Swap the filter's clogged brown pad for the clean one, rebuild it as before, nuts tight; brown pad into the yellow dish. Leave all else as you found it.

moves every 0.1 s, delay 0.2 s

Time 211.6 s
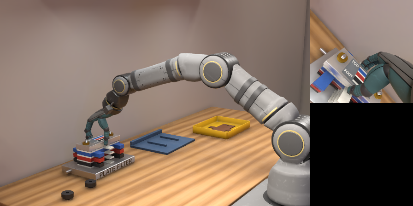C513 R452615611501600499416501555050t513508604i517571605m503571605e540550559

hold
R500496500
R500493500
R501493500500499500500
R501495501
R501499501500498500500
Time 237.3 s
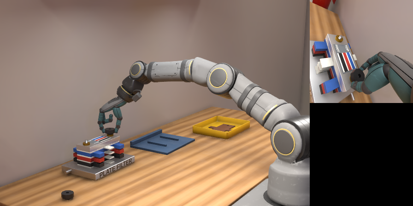C513 R460609624500600500400500507015t512520604i514559605m505537554e547559575

R500500500500542500500
R501500500500543500500
R501500500500544500500t507525491
R501500501500544500500
R501499501500543500500
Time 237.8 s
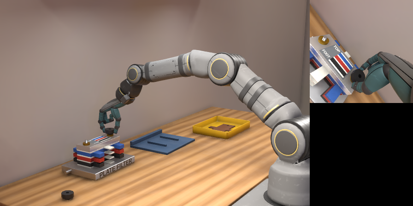C513 R460609624500600500416501554015t510520604i514559605m505538553e544549564

R500499501501535500500
R500499500501527500500
R500499500501519500500t508525491
R501499500500516500500
R501499501500515500500
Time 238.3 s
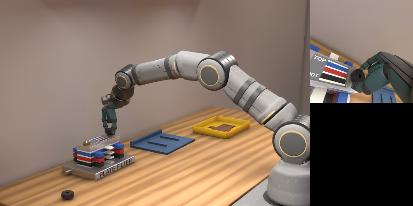C513 R460609624500600500452500588016t510520604i514559605m505538553e536551555

R501500500500515500500
R500500500500515500500t509526491
R501500500500515500500
R500500500500515500500
R501500500500515500500
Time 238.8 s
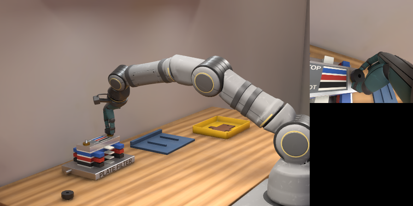C513 R460609624500600500471500596016t511520604i514559605m505538553e533554553

R500500500500515500500t510526491
R501500501500514500500
R500500501500511500500
hold
R500500500500498500500
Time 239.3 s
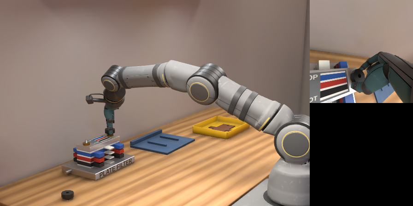C513 R460609624500600500490500599016t511520604i514559605m505538553e530560553

hold
Rt511526490
hold
hold
Rt507518495i501483495
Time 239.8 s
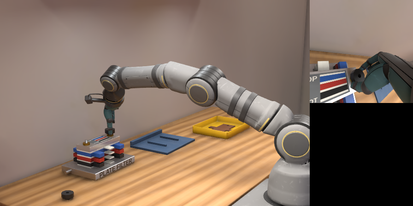C513 R460609624500600500489500599016t512520604i514559605m505538553e530559553

Rt502504499i500496499
Rt500499500i500501500
Rt500499500i500501500
Rt501498500i500501500
Rt501498500i500502500
Rt501494500i500505500m500499502
R501499501i499506500m500500505
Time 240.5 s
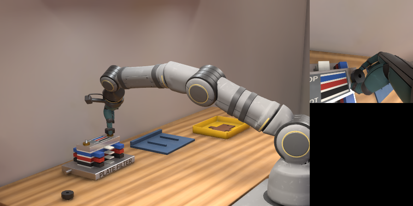C513 R460609624500600500489500599020t512517604i514562605m505538553e530559553

Rt500497500i499503500m500500505
Ri499499500m500500505
R501498501t500496500i499503500m500500504
R501492500t500495500m500499504
R501486500i500504500
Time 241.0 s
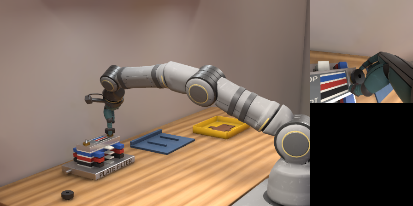C513 R460609624500600500489500599026t512513604i513566605m505537559e530559553

R500478499
R499475495500498500500i500501500
R496476486500494500500
R492482474500489500500t501501500i500499500
R487491459500483500500t500501500i500499500
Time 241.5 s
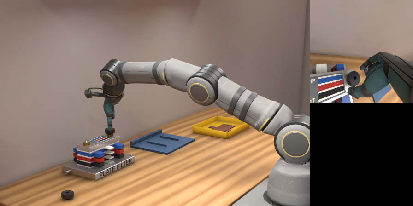C513 R460603623500600500489500599033t512508604i513570605m505536562e531557553

R484501447500479500500
R481508438500475500500
R481513435500474500500
R480515433499473500500
R480516433499473500500
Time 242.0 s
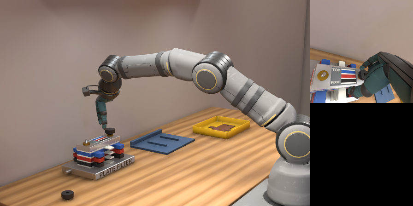C513 R454601605500600500464500593032t512509604i513569605m505536562e535546542

R480516433499473500500
R480517434500473500500
R481519434500473500500
R481521436500474500500
R482525440499475500500
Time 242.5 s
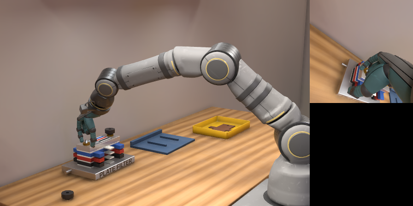C513 R445608578500600500432500573032t512509604i513569605m505536562e537542535

R484529446499478500500
R487534456499482500500
R490534466500486500500
R494531479
R497523490
